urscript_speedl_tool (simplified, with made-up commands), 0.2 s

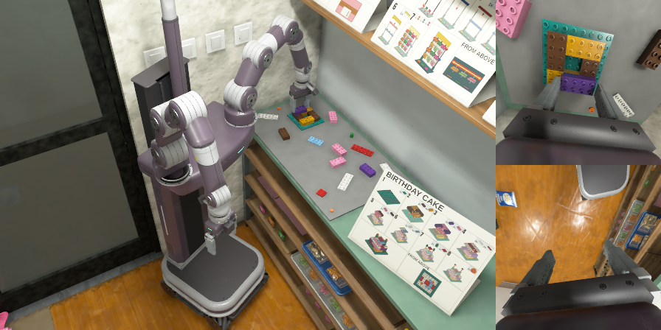R -106 1265 929, 0 100 0, 61 0 79, 94. L 220 1346 1745, 0 100 1, -88 1 -47, 65. Base. Camera 2231, -1 70 71, 100 2 0

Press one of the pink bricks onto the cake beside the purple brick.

right: speedl(in_tool([0.000, 0.000, 0.000, 0.00, 0.00, 0.00]), a=5)
right: rq_move(0)
left: speedl(in_tool([0.000, -0.001, -0.022, 0.00, 0.00, 0.00]), a=5)
left: rq_move(77)
set_base([0.000, 0.000, 0.00])
